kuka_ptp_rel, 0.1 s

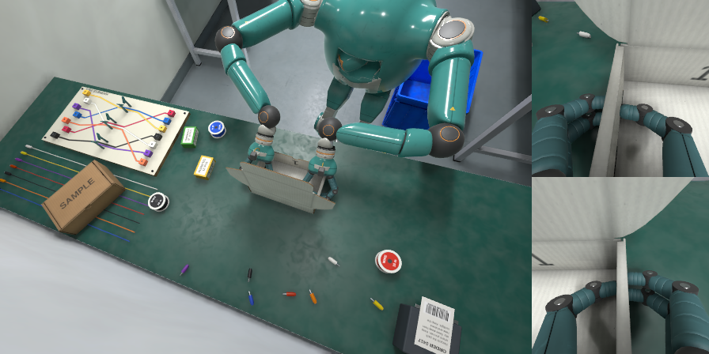R joints 113 59 -89 97 -137 53 -15, 708 -116 26, 74 11 -66, 19 -98 4, 4, tips 0 -10 129, 12 12 131, -12 11 131. L joints 104 45 -75 101 -146 92 3, 652 97 18, 71 22 -66, 24 -97 -6, 5, tips 0 7 128, 12 -16 130, -12 -16 130. Torso joints 347. Base. Camera 913 165 824, -28 -30 -91, -52 85 -12

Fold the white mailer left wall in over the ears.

R: PTP_REL {A1 0.09, A2 -0.34, A3 -0.06, A4 -1.00, A5 0.53, A6 -0.61, A7 -0.98}
R: GRIP(0.0)
L: PTP_REL {A1 0.10, A2 -0.36, A3 0.06, A4 -0.76, A5 0.17, A6 0.11, A7 -0.02}
L: GRIP(0.0)
